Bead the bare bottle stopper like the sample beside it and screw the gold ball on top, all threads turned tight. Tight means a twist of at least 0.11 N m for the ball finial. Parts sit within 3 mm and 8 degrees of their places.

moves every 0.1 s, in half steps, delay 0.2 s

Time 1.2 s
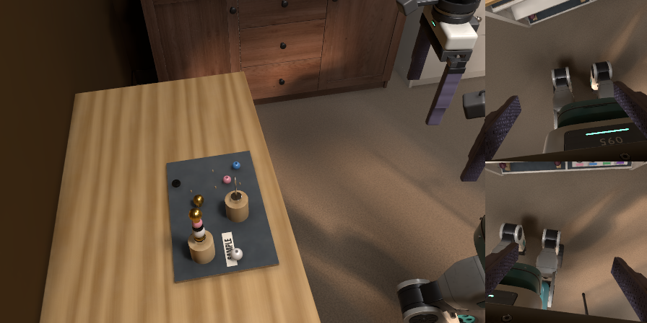C546 R583633417500600500503500600128e630595467 L586633348500600500503500600128e615590283

hold
B504500502
B514500506
B528500513
B541501519
B550501523
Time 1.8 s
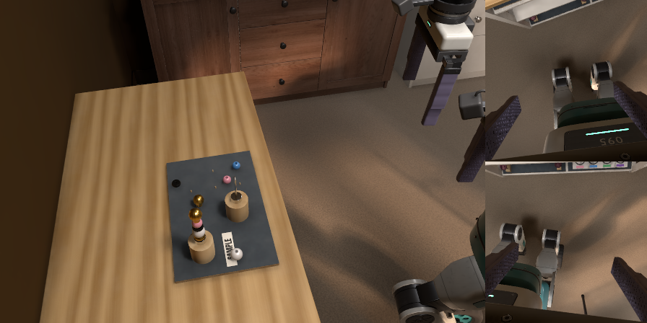C546 R578632416499600500501500600128e627595467 L583633347500600500501500600128e613590283

B556501525
B559501527
B559502527
B554502525
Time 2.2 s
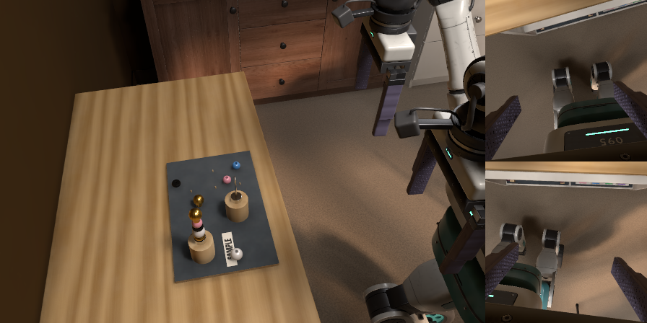C546 R551632409500600500494500600128e599595464 L561633341500600500494500600128e598590280

B546501521
B536500517
B524500511
B511500505
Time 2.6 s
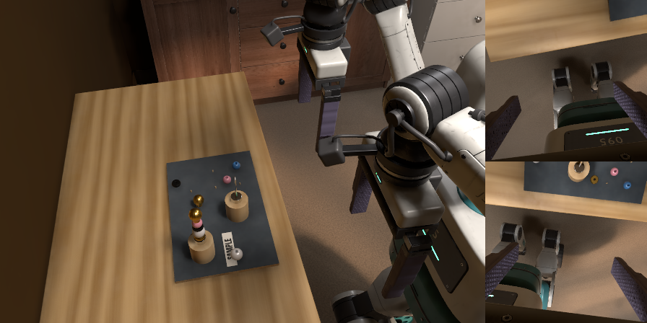C546 R525633401500600500487500599128e567595458 L539633333500600500487500599128e580590275

hold
hold
hold
hold
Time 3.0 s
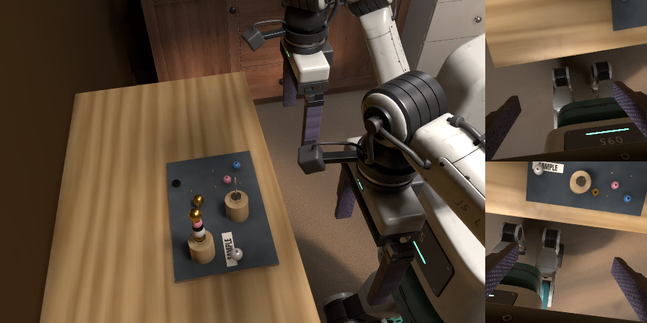C546 R520632399500600500485500599128e558595457 L536633332500600500485500599128e575590273

hold
hold
R488514505500514500460e489510508
R475530510500528500460e478518513
R470538512500534500460e474522516
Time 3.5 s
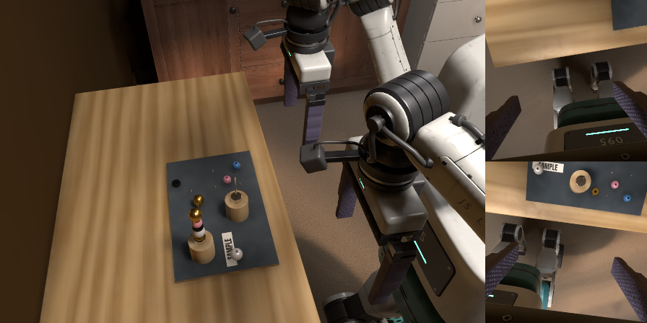C546 R520633399500600500485500599128e558595457 L536633332500600500485500599128e576590273

R471538513500536500460e477522515
R471536513500536500460
R470538512500536500460
R471538510500534500460e486516511
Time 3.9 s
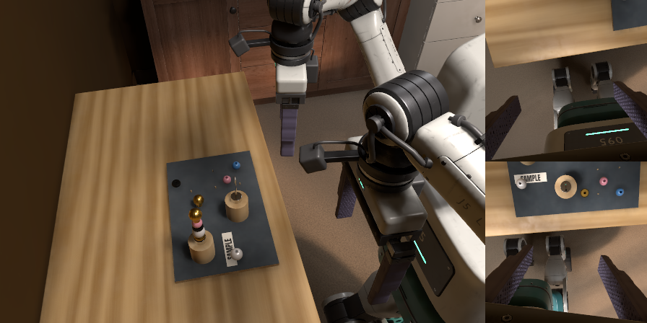C546 R514640401500600500510500600088e553599460 L535633332500600500485500599128e576590273

R472538511500534500460e480520513
R472540511500536500479
R474540512500536500500
R475538510499534502500e488518510
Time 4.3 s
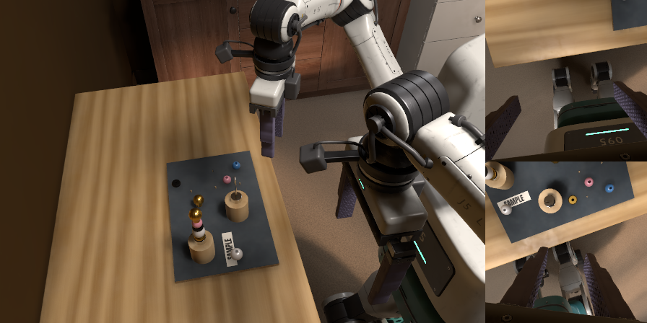C546 R508649404500600500537500593042e550603462 L535633332500600500485500599128e576590273

R474540512501534503500e483524512
R475540510500534500500
R475540510500536500500
R475542510500536500500
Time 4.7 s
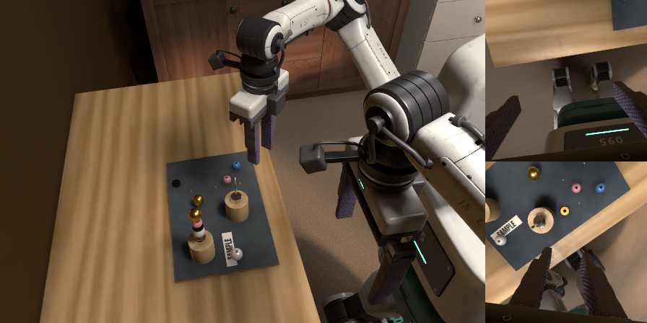C546 R502658406500600500561500580040e547607464 L535633332500600500485500599128e576590273

R478542509500534500500
R480542508500534500500e484522510
R480544508500536500500
R480546508500536500500
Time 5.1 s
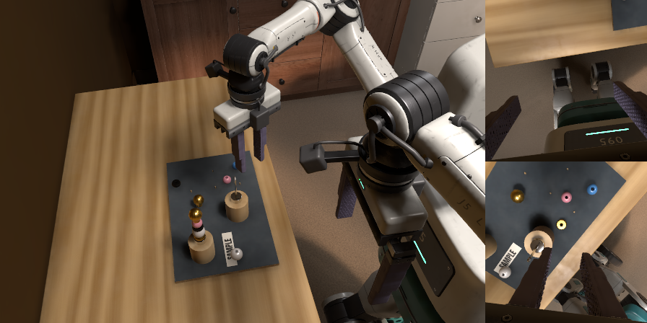C546 R497667409500600500580500560040e544610465 L535633332500600500485500599128e576590273

R484544505499534502500e489520508
R487544505499534502500e486526511
R488546505500534500500e488522507
R492542503500526500500
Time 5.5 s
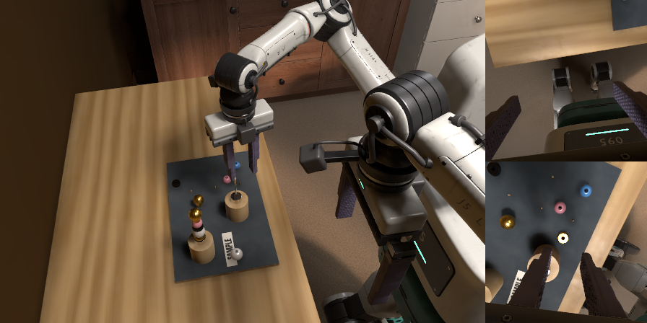C546 R493677410500600500593500536040e541614467 L535633332500600500485500599128e576590273

R497532501500518500500e493516505
R499516502e495514506
hold
R500500500
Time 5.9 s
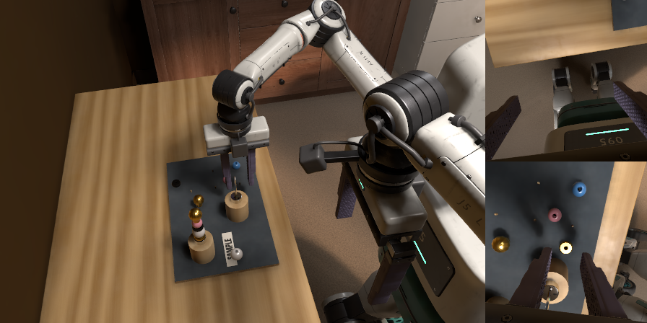C546 R491686411501600500599499516040e539619469 L535633332500600500485500599128e576590273

hold
hold
R500520500
R500538500502500501500
R499542502
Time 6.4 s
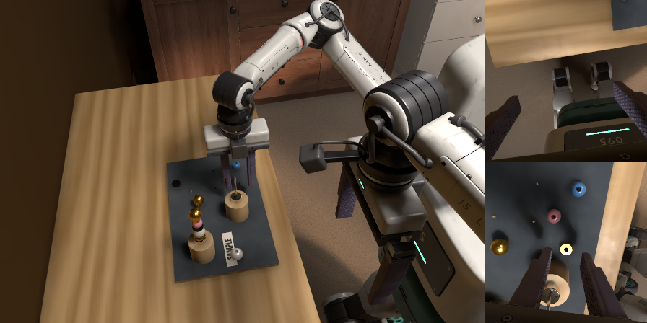C546 R491687411500600500599500515040e538619469 L535633332500600500485500599128e576590273

R500536500e490528511
R500524500
R500514500
R500506500
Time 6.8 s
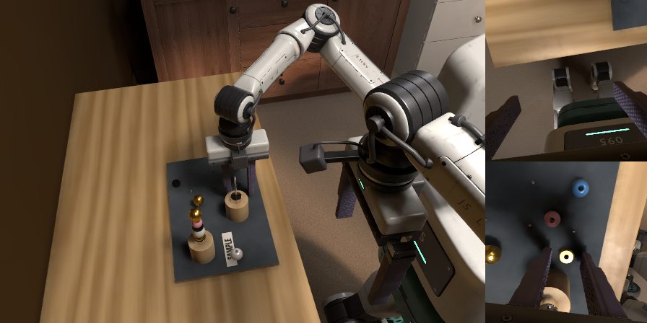C546 R491695411500600501599500515040e536624470 L535633332500600500485500599128e576590273

hold
hold
R500500500500500500469
hold
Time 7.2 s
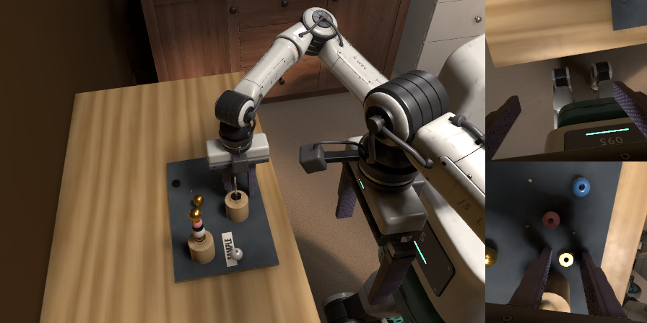C546 R491697411500600501599500515040e536625470 L535633332500600500485500599128e576590273

hold
hold
hold
hold
hold
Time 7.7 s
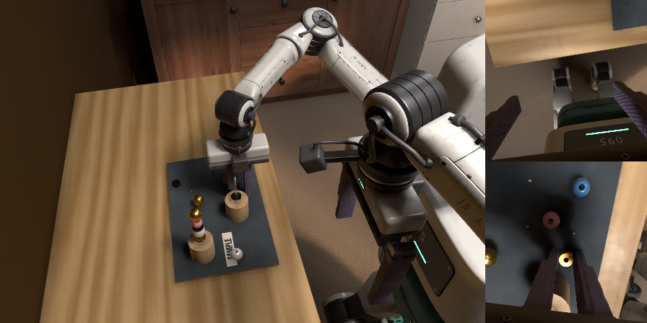C546 R491697411500600501599500515021e536625470 L535633332500600500485500599128e576590273

hold
R500478500
R500452500
R501430498
R500418496500500500500
R498412490e506464479
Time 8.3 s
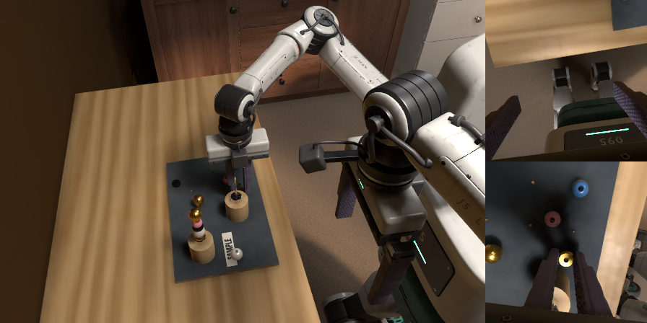C546 R491692411500600500599500515021e537624470 L535633332500600500485500599128e576590273

R499412484e503460470
R497416474e498462463
R495426466e494466459
R494448459e489472459
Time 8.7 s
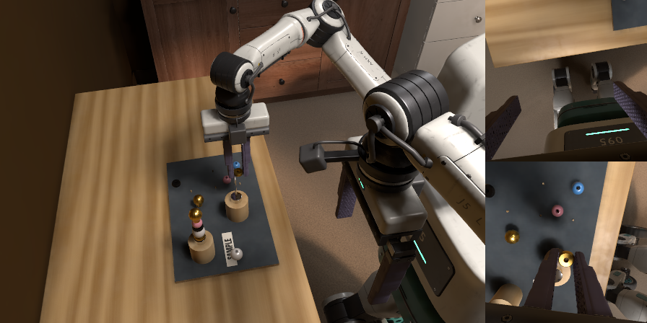C546 R490673409500600500599500515021e538616466 L535633332500600500485500599128e576590273

R494472457e489480463
R496498471
R498516486
R500514496
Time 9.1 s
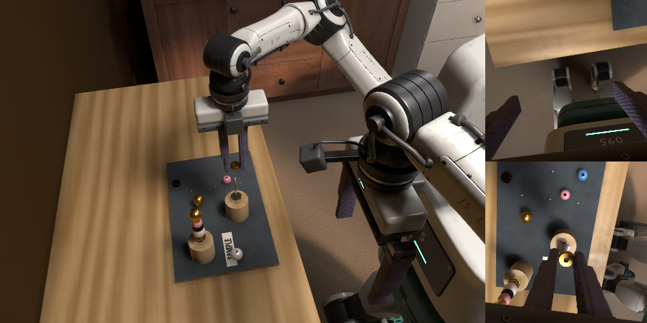C546 R489661400500600501599500515021e536610457 L535633332500600500485500599128e576590273

hold
hold
hold
hold
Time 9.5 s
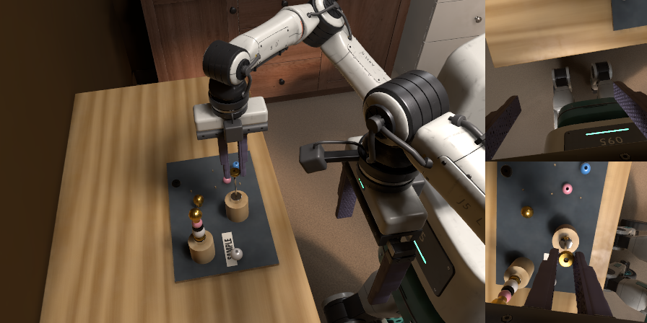C546 R489663399500600500599500515021e535610456 L535633332500600500485500599128e576590273

R498504499
R497508501
R499512502
R500516500
R500524500
R500532500
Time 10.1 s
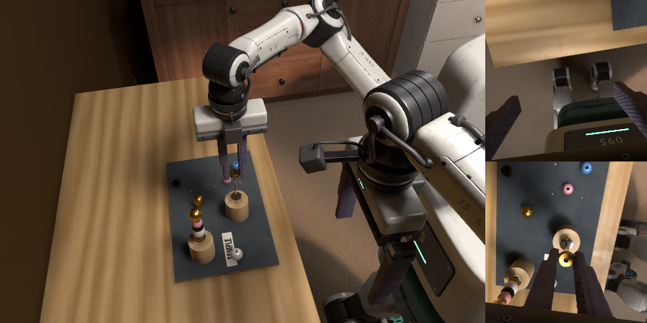C546 R489664399500600500599500515021e535611456 L535633332500600500485500599128e576590273

R500534500
R500538500498500499500
R497538501
R500534500
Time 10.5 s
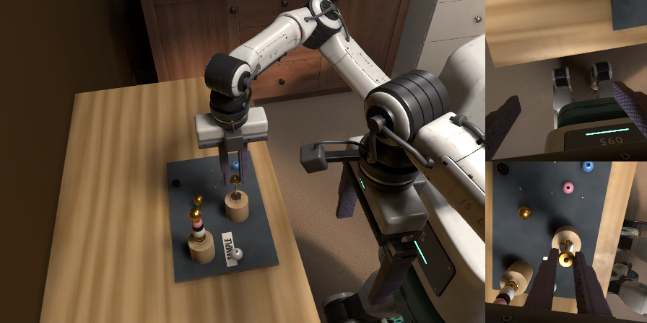C546 R489670399500600500599500515021e534613458 L536633332500600500485500599128e576590273

R500538500e498506504
R500532500
R500524500
R500518500
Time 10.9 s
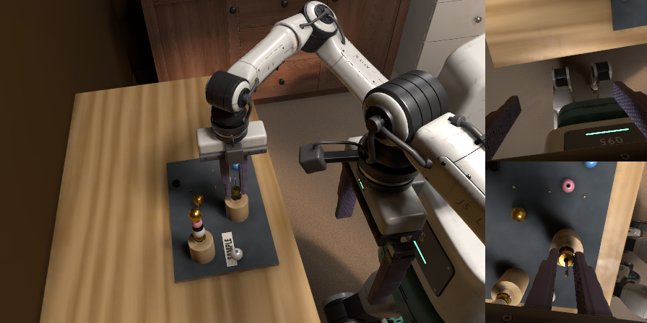C546 R489678399500600500599500515021e533616459 L535633332500600500485500599128e576590273

R500514500
R500518500
hold
hold
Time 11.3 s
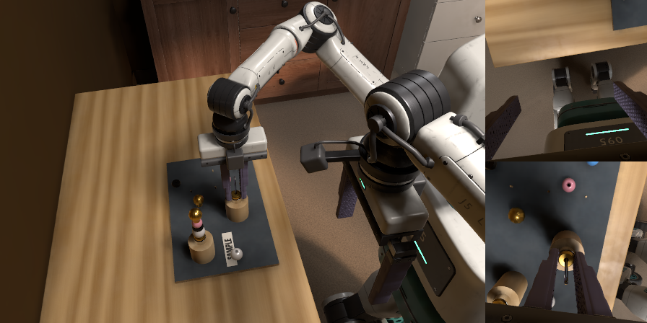C546 R489681399499600499599501515021e533616460 L536633332500600500485500599128e576590273

R500510500501500498517
R499502502
hold
R500500500
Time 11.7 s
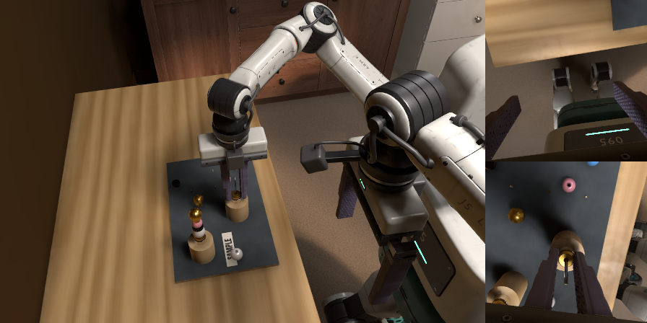C546 R489681399500600500599500515021e533616460 L536633332500600500485500599128e576590273

hold
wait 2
R500500500
hold
hold
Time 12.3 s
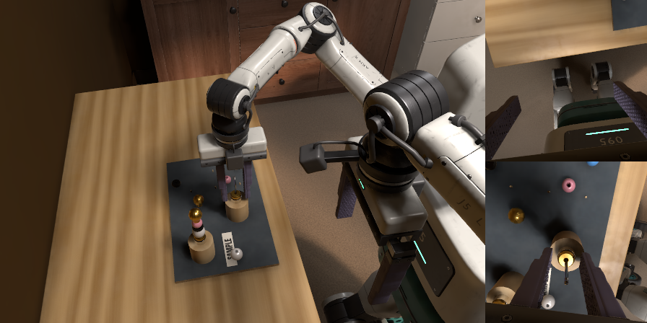C546 R489681399500600500599500515038e532617460 L535633332500600500485500599128e576590273

R500484491500496500500
R500470478500490500500
R499480453500480500500
R499498430500470500506
R500512420500468500500e470492438
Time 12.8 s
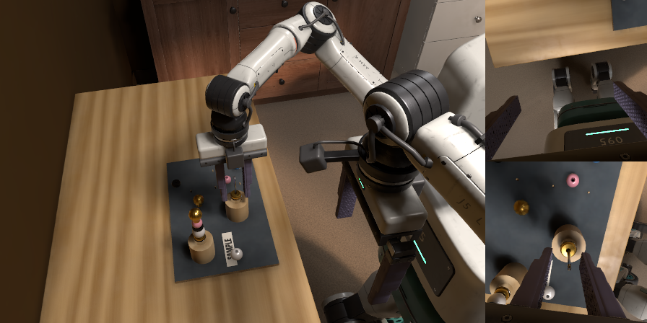C546 R489677395500600500598500520038e532615458 L536633332500600500485500599128e576590273

R500520420500468500500e471494437
R498526428500470500500
R498530441499472502500
R500528460499480502500
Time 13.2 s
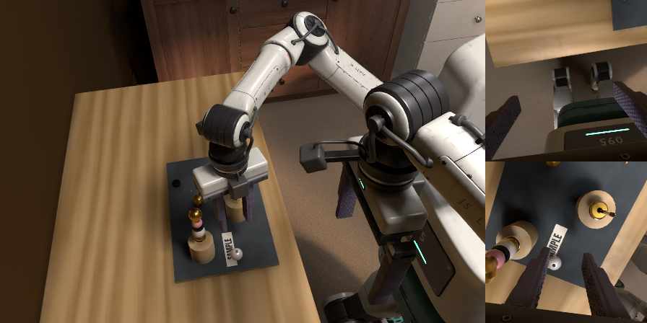C546 R489680378500600501590499544044e525614445 L536633332500600500485500599128e576590273

R500524478500490500500
R498514490
hold
hold
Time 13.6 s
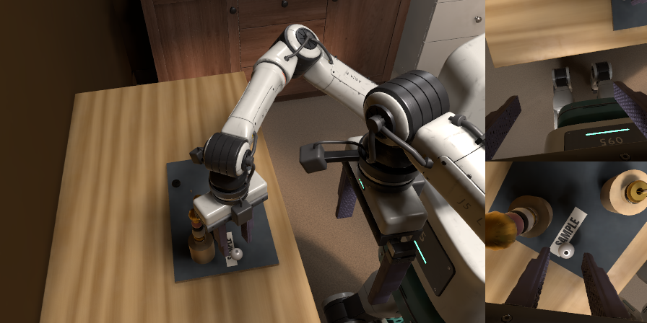C546 R488686370500600501584499555044e521616437 L535633332500600500485500599128e576590273

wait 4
R502500501
hold
hold
hold
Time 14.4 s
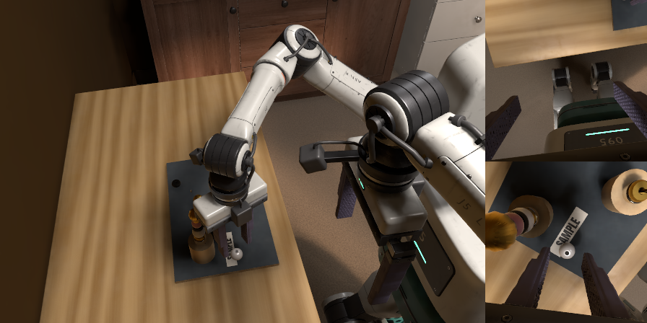C546 R488686370500600501584500555044e521616437 L535633332500600500485500599128e576590273

R500518500
R502536501498498499500
R502540501
R500536500
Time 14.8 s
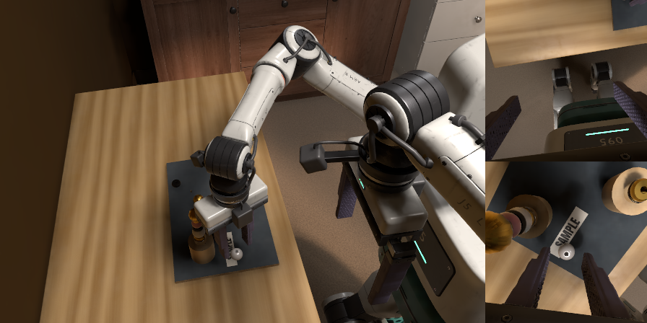C546 R489689370500600501584500555044e521617437 L536633332500600500485500599128e576590273

R500526500
R500514500
R500506500
hold
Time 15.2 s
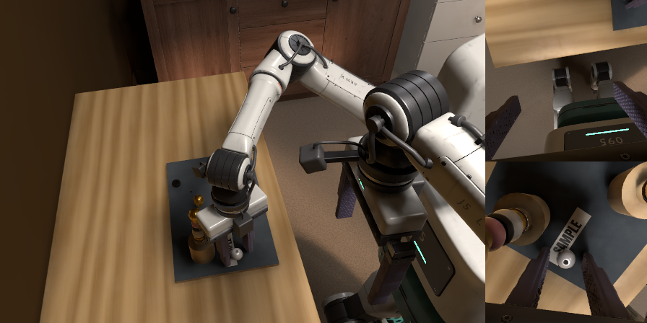C546 R489696370500600500583500555044e519620438 L535633332500600500485500599128e576590273

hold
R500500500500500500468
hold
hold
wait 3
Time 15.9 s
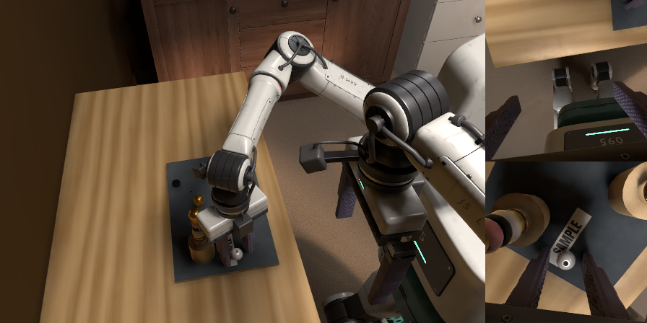C546 R489696370500600500583500555034e519620438 L535633332500600500485500599128e576590273

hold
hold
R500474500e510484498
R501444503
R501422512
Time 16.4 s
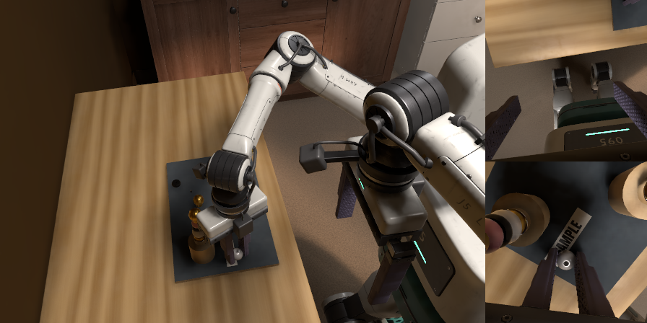C546 R489696370501600500583500555024e519620438 L535633332500600500485500599128e576590273

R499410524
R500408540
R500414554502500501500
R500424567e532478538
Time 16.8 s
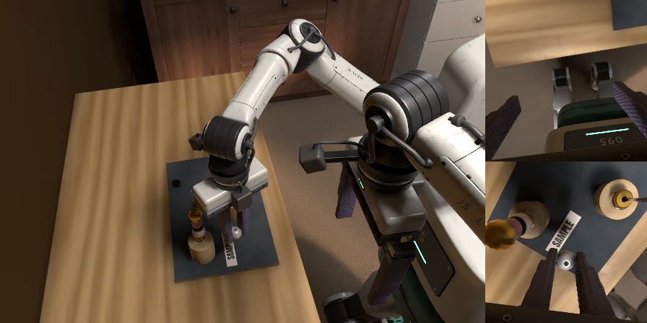C546 R489678374500600499583500556025e523615440 L535633332500600500485500599128e576590273

R499436578e534484544
R501456579
R501476570
R501498547
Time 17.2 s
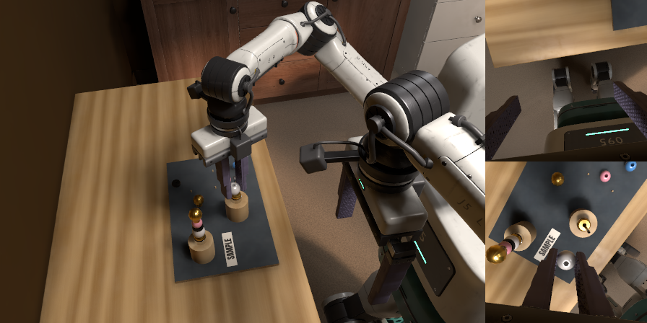C546 R489662389499600500583501555024e530610449 L536633332500600500485500599128e576590273

R501514525
R499512511
R498504504
hold
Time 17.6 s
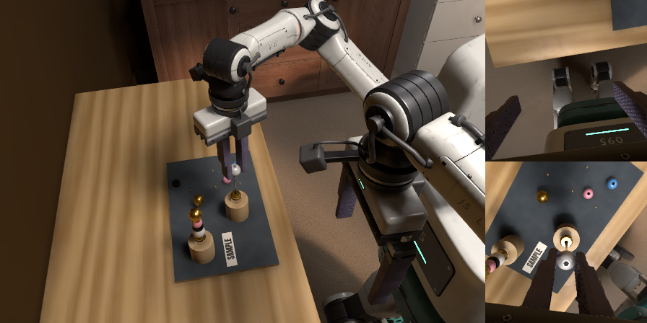C546 R489662398500600500583500555024e533613456 L535633332500600500485500599128e576590273

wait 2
R501504498
R501508498
R500512500
R500516500
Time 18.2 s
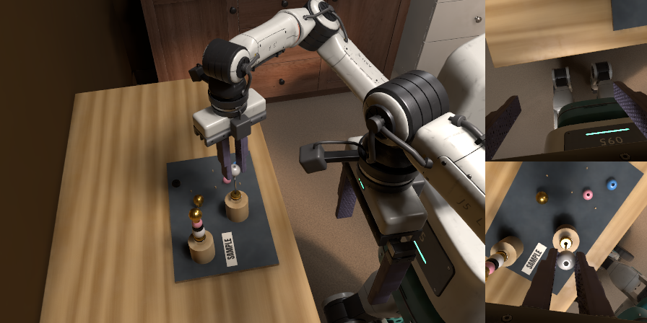C546 R489662399500600500583500555024e533613457 L535633332500600500485500599128e576590273

R500526500
R500534500
R500538500
R500546500e498510508
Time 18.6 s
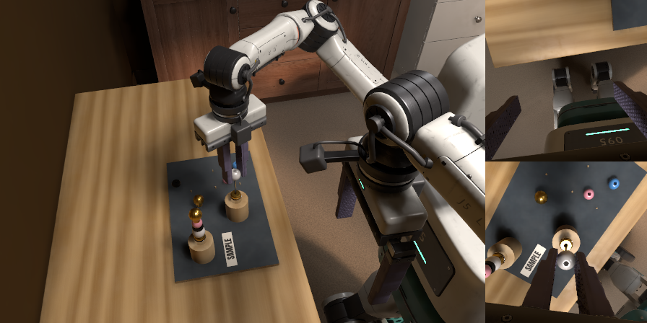C546 R489666399500600500583500555024e532615458 L535633332500600500485500599128e576590273

R500552500
R500552500
R500544500
R502536501
